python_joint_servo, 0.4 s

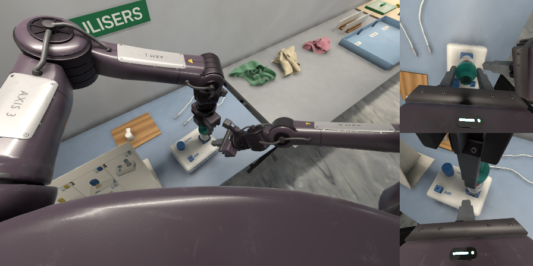R joints 73 60 -113 121 -19 -15 67, 398 -71 927, 28 58 -77, 90 -44 0, 0. L joints 96 5 -111 88 -70 7 122, 446 -30 974, 0 0 -100, -78 -62 0, 50. Torso joints 832. Base. Camera 122 -3 1524, 48 -1 -88, -2 -100 0
right.servo_j([1.271, 1.044, -1.977, 2.115, -0.327, -0.269, 1.164])
right.gripper.move(0.000)
left.servo_j([1.673, 0.086, -1.939, 1.532, -1.213, 0.116, 2.123])
left.gripper.move(0.050)
torso.move(0.832)
base.move(0.000, 0.000, 0.000)

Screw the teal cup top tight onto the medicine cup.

right.servo_j([1.260, 1.029, -1.977, 2.100, -0.317, -0.270, 1.159])
left.servo_j([1.665, 0.085, -1.945, 1.526, -1.208, 0.110, 2.118])
left.gripper.move(0.040)
